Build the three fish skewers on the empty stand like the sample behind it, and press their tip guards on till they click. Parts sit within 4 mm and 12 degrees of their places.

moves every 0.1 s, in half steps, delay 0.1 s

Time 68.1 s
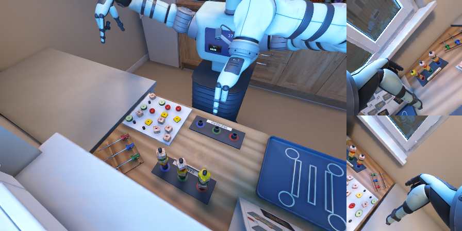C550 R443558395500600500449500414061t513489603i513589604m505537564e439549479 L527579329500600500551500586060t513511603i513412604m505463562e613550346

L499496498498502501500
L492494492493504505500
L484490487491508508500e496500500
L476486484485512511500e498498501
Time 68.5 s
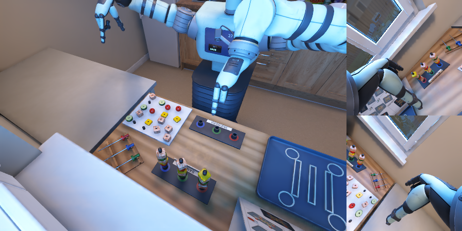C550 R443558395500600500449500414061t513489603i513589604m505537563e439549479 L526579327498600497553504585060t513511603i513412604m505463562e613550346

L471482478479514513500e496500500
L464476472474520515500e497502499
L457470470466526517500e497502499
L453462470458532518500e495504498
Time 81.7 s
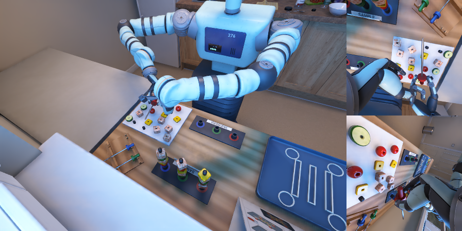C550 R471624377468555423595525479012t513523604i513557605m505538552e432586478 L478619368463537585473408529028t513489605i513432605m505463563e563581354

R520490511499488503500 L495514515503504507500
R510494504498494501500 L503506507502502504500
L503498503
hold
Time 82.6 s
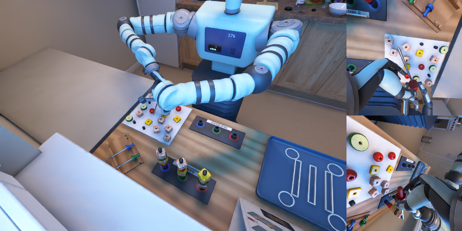C550 R474623379474553420596526486012t513523604i513557605m505538552e432584480 L477621371465533587478406527028t513489605i513432605m505463563e561585355

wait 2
R503496501
hold
L501500508503500501500t500495500i500505500
L495508524504504500500
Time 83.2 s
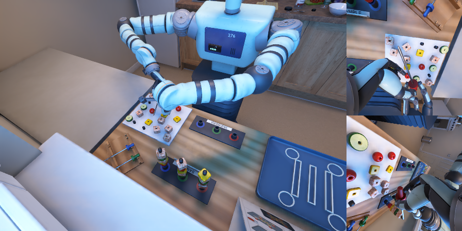C550 R475623379474553420596526486012t513523604i513557605m505538552e432584480 L477621371465533587478406527028t513489605i513433605m505463563e561585355

L493510529504504500500t500495500i500505500
L495508524t500495500i500505500
L498502516t500496500i500505500
Lt500496500i500505500
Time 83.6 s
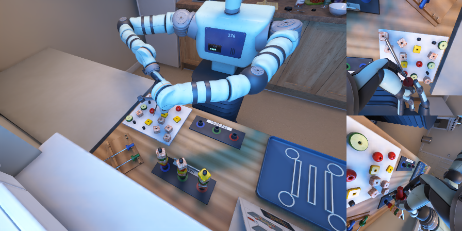C550 R475623379474553420596526486012t513523604i513557605m505538552e432584480 L475624377466531589479405525018t513482605i513440605m505463563e559587357

Lt500495500i500505500
Lt500495500i500505500
Lt499497500i500506500
Lt500497499i501504499m500500499
Lt500492498i501507498m500500497
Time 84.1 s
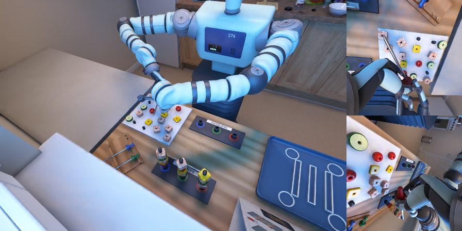C550 R475623379474553420596526486012t513523604i513557605m505538552e432584480 L475624377466531589479405525013t513479605i512444606m505463563e559587357

Lt501489497i502509497
Li501509497m500500497
Lt501489497i501510497m500500497
hold
Rt500504499i500496499 Lm500500497
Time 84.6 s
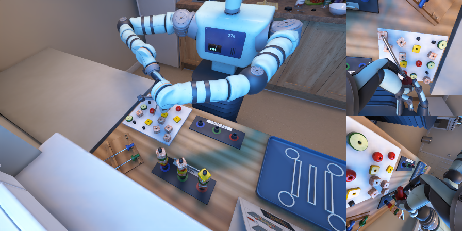C550 R475623379474553420596526486012t513523604i513557605m505538552e432584480 L475624377466531589479405525011t513478604i513445605m505463559e559587357

R503496503t500499500i500499500
Ri500501500
R504494505t500498500i500501500 Lm500500498
Rt500498500i500502500 L504498500
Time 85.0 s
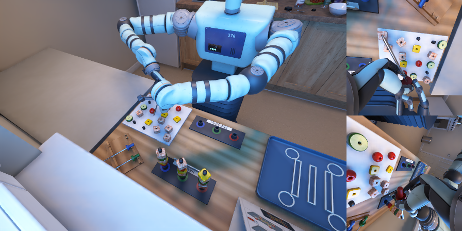C550 R475623379474553420596526486014t513522604i513558605m505538552e432584480 L475624377466531589479405525011t513478604i513445605m506463556e559587357

Rt500497500i500502500
R504496505t500491500i500509500m500499504 Lm500499498
R505494507t500490500i500509500m500498506
R507486512502500499500i500506500m500498506 L505492491497498497500
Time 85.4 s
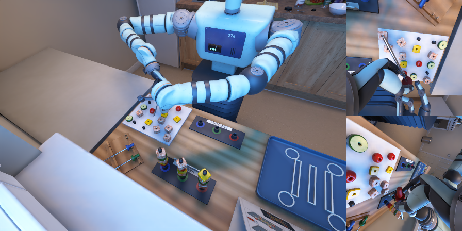C550 R475622380474553420596526486022t513516604i512564605m505537554e432583481 L475624377466531589479405525012t513478604i513445605m506462554e559587357

R512476523503502497500m500500505 L509486475491492493500
R511480521505510491500m500501504 L523482458481484491500e518482481
R507494501510522483500 L545480448473480488500
R501506482512530477500m500500502 L568482445467476484500
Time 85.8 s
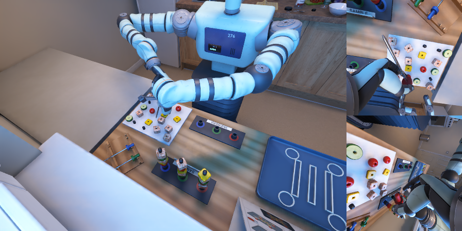C550 R476620384472558423596522482029t513510604i512568605m505537561e432580483 L478622370461542582471410532012t513478604i513445605m506462553e561585355

R499514472511536476500 L587486448464472481500
R496520471509538479500 L597490452463470479500
R496520471506538484500 L601492457461470480500
R496520471507540486500 L604496463461472480500
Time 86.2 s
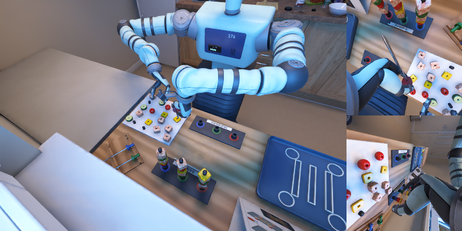C550 R475624378464569437590508458030t513510604i512568605m505536562e431586477 L496621357453567557450427546012t513478604i513445605m506462553e577576345

R496520471509540485500 L603502467463472479500e561466485
R496520469514538481500 L602508474463470479500e554472490
R493518468518536477500 L604514480462470477500e550470494
R493518468523534473500 L605520486462470477500e540472498
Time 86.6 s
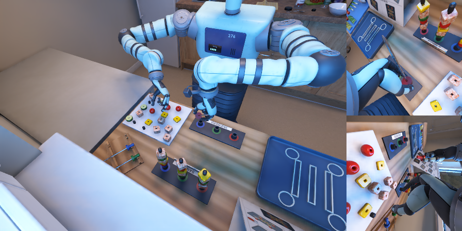C550 R473630371458579456575502433030t513510604i512568605m505536562e432593467 L519623350456586524430450550012t513478604i513445605m506462553e593568342

R491520469525532466500 L605524492462470477500e530478500
R489518470526530459500 L602526496463470479500
R489518468527530450500 L598528496463472479500
R487520469527530445500 L585528496465474480500
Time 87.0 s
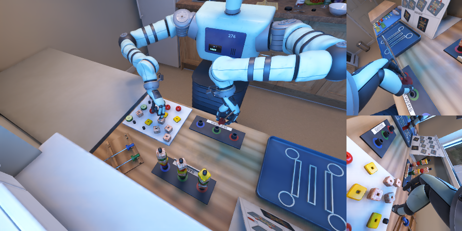C550 R471636364480597486554498416030t513510604i512568605m505536562e435595455 L544629346470594485412479542012t513478604i513445605m506462553e602563342

R486522473523530442500 L565532499471478482500
R485524476522532443500 L546534500476480484500
R487526479520532446500 L529534501479484487500e460508504
R490524487517530454500 L518530501485488491500e461506506
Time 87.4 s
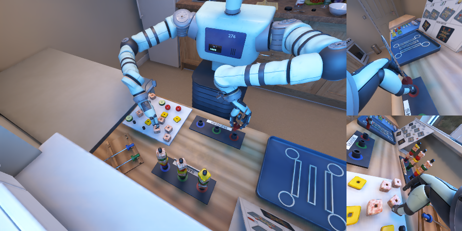C550 R469641359517598503534497406030t513510604i512568605m505536562e437598451 L555636345483592465405494531012t513478604i513445605m506462553e599563342

R495520493512524467500 L508520503491492495500e473510503
R499512498509516479500 L504510505495496498500
R501508502504508490500 L503502501497498499500
R503502501502504495500
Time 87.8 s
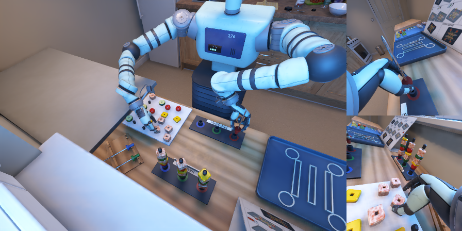C550 R469645358541591507518500402030t513510604i512568605m505536562e438603450 L557641345488590459404500526012t513478604i513445605m506462553e593565342

R503498501
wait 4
L501498502
R501496502
L501498502
hold
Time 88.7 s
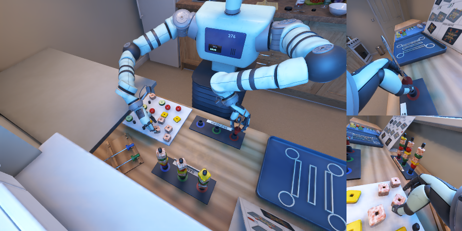C550 R469646358542590507517500401030t513510604i512568605m505536562e439603450 L556641345489590459404500526012t513478604i513445605m506462553e593565342

hold
L499502503501500497500
L497504503
L499504503501500497500
L501504502
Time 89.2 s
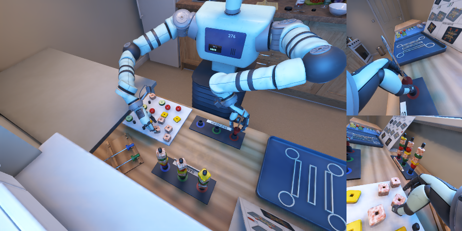C550 R469646358542590507517500401030t513510604i512568605m505536562e439603450 L556642345490591459404501526012t513478604i513445605m506462553e591566342

L503510501
L503518501
L503522501e489510500
L503520501e486506504
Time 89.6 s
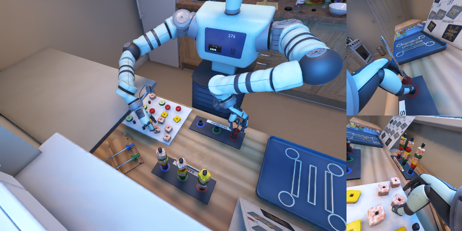C550 R469646358542590507517500401030t513510604i512568605m505536562e439603450 L556645345491591459404502526012t513478604i513445605m506462553e590568342

L501514502
L501506502
L503502503
hold
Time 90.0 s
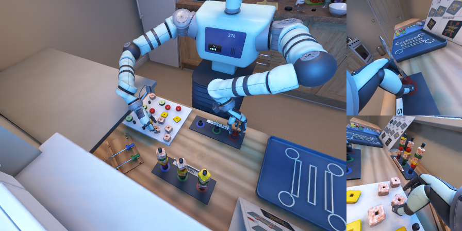C550 R469646358542590507517500401030t513510604i512568605m505536562e439603450 L556648345491591459404502526012t513478604i513445605m506462553e589569343

hold
R503512503501502502500t500504500i500497500 Lt500492498i501508498
R503528503t500506500i500495500 Lt500497500i500503500
R503526501498502501500i500495500 L502498504t500501500i500499500
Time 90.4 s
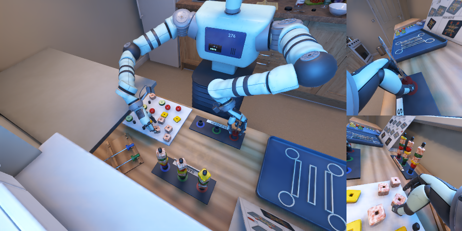C550 R469648358541591507516501401027t513512604i512567605m505536562e439605450 L556648345491591459404502526012t513478604i513445605m506462553e589569343

R501516502t500504500i500495500 L502498506t500501500i500499500
Rt500503500i500495500 Lt500502500i500498500
Rt500503500i500496500 L504498505t500502500i500498500
Rt500503500i500495500 L505498507t500505500i500494500m500500501
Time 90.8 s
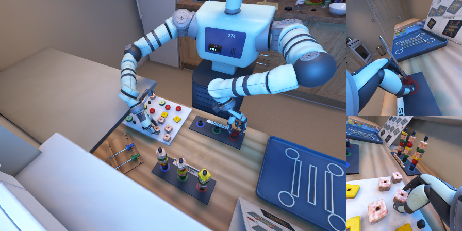C550 R469652358542591506516500401020t513516604i513561605m505536562e440606451 L556648346491591459404502526015t514480605i512442606m506462553e589569343

Rt500503500i500495500 L503494507t499508500i500492500m500501505
Rt500501500i500500501 L504476509m500502506
R503494501t500503499i500497499 L505454511m500501506
R503476501t500507499i501493498m500500497 L504436514m500500505
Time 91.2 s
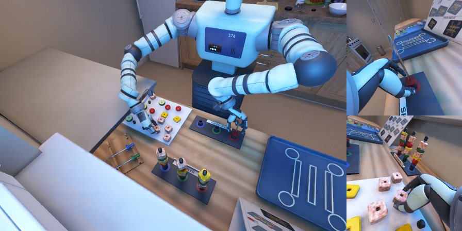C550 R469651358542591506516500401017t513518604i513559606m505536562e439606451 L556645348490591460404502526026t513487605i512434606m506464558e589566343

R507456501500502500500i501492498 L504424516
R525450498500506500500t501508499i501492498 L505410517
R548452495500510500500m500500497 L508398518
R569452493500514500500t501508499 L508392514502498499500
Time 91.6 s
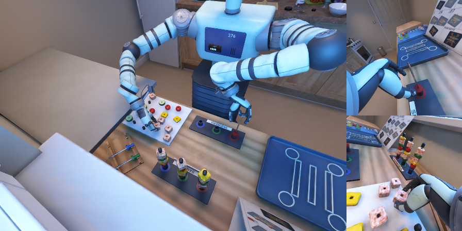C550 R472643357542591505512500401015t513519604i513557605m505537559e438601450 L557627351490591459404501527027t513488605i512434606m506463562e593551347

R585454490500518500500m500500497 L512396502506496498500e542436523
R592454487500520500500 L516422467516490497500e556460515
R594454486500522500500m500500497 L519452431527482497500
R596454486500522500500 L522478413531480496500
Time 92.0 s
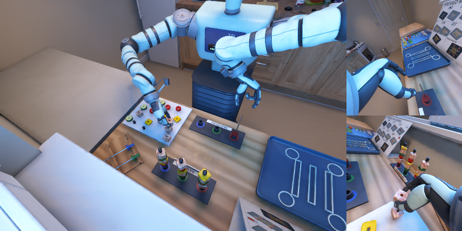C550 R488635355542591500501500400014t513520604i513557605m505537556e439596446 L559609350492593465403501523027t513488605i512434606m506463562e602541350

R596454486501520497500 L522496408529480496500
R595454488501520497500m500501498 L519504407530480498500
R594452491499522498500 L520506409530480498500
R592452492500522500500 L517504423523484497500
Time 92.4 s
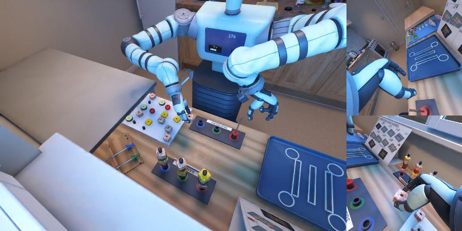C550 R511624351541591493483500402014t513520604i513557605m505537553e447588430 L564608328498600491400499505027t513488605i512434606m506463562e609543349

R593452489500522500500 L514502442516488497500
R593454489499522498500 L510502463510492498500
R594456491499522498500 L507500480506496500500
R597466489500522500500
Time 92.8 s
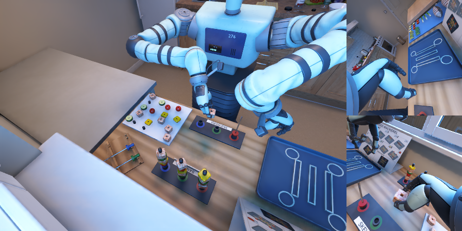C550 R529616349540591487468500405015t513520604i513557605m505538553e457581418 L567609317500600503400500497027t513488605i512434606m506463562e606544348

R596482490500522500500 L501498502
R581496492499518498500
R560506494499514498500
R538508497497510499500
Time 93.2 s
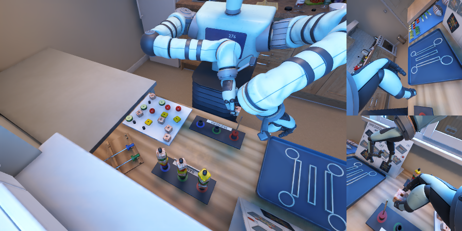C550 R550612346537591481454500411015t513520604i513557605m505538553e476574406 L567609316499600505400500496027t513488605i512434606m506463562e605545348

R518504501
R506500504500502500500
R502498504
hold
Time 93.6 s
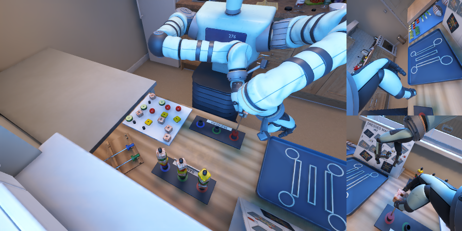C550 R555613345536591479450500414015t513520604i513557605m505538553e482573404 L567609316499600505400500496027t513488605i512434606m506463562e605545348

hold
hold
hold
R495496504 L497496503
hold
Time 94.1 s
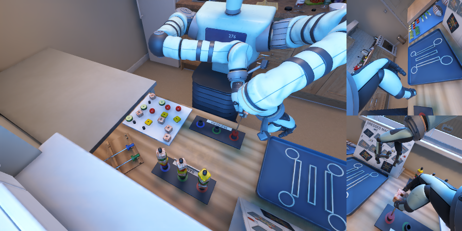C550 R555613345536591479450500414015t513520604i513557605m505538553e482573404 L567609316499600505400500496027t513488605i512434606m506463562e605545348

hold
hold
R499508503
R499518503499498503500
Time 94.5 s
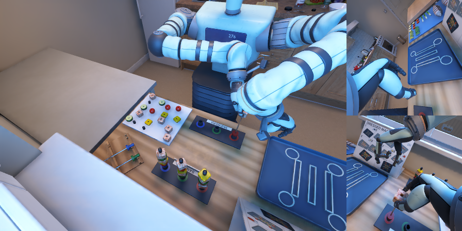C550 R555614345536591479450500414015t513520604i513557605m505538553e482573404 L567609316499600504400500496027t513488605i512434606m506463562e605545348

R499522503
R499526503
R499540503
R499556503
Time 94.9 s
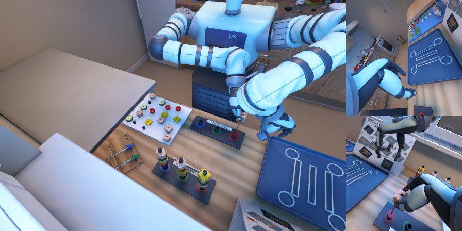C550 R555620345536591479450499413015t513520604i513557605m505538553e482577404 L567609316499600504400500496027t513488605i512434606m506463562e605545348

R499568503
R500574504
R500568504
R500556504
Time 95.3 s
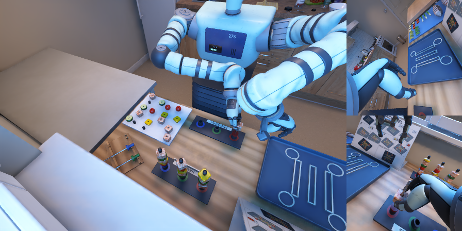C550 R555636345536591479450499413015t513520604i513557605m505538553e482587403 L567609316499600505400500496027t513488605i512434606m506463562e605545348

R500536504
R499520503
hold
hold
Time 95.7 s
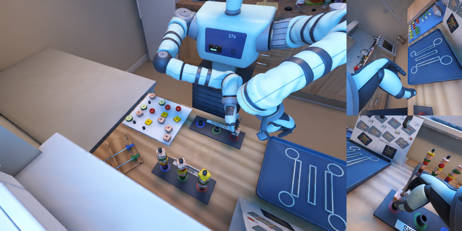C550 R555644345536591479450499413015t513520604i513557605m505538553e483593404 L567609316499600504400500496027t513488605i512434606m506463562e605545348

hold
Rt500504499i501497499
R497498503t500499500i500499500
Ri500501500
R496496506t500499500i500502500
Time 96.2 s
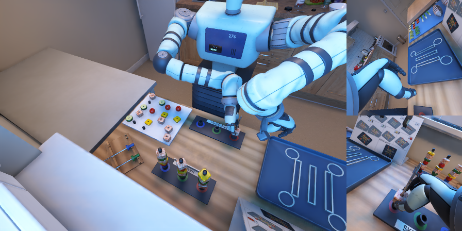C550 R555644345536591479450499413017t513518605i513558605m505538553e483594404 L567609316499600505400500496027t513488605i512434606m506463562e605545348

R494496507t500498500i500502500
R491496508t500497500i500503500
R475494517t500492500i500508500m500499504
R456490529502498499500t500494500m500500505
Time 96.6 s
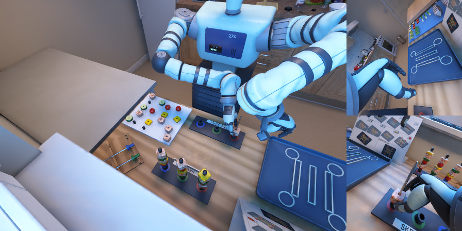C550 R553644346536591479450499413021t513516605i513561605m505538553e481593405 L567609316499600505400500496027t513488605i512434606m506463562e605545348

R439484541506494500500i500506500m500500505e434480530
R429480552513488501500m500500505e423468539
R420478558524480501500m500500504e417460550
R417476561532476499500m500500503 L500498504
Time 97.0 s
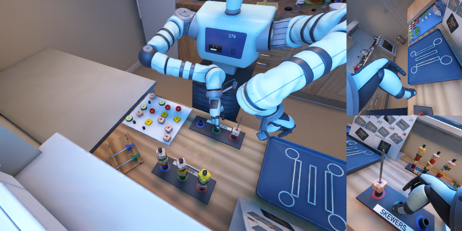C550 R539641356537592488456505410029t513511605i513568605m505537560e468590411 L567609316499600505400500496027t513488605i512434606m506463562e605544348

R415474562533476501500m500500502
R414476563529476501500
R414476564518480501500
R415476566504486500500
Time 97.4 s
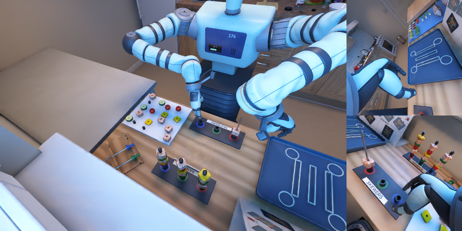C550 R517636371536592515474525407029t513511605i513568605m505537562e447579429 L567609316499600505400500496027t513488605i512434606m506463562e605545348

R414476569491492499500
R417480570481496495500
R425500564474498494500
R437524552471500493500
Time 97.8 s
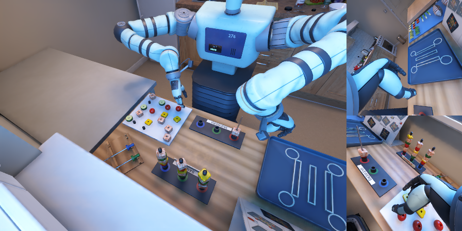C550 R501633384537593506478515404029t513511605i513568605m505537562e436579450 L567609316499600505400500496027t513488605i512434606m506463562e605545348

R466546532475498493500
R490556513483498496500
R501544502491498499500
R502524499
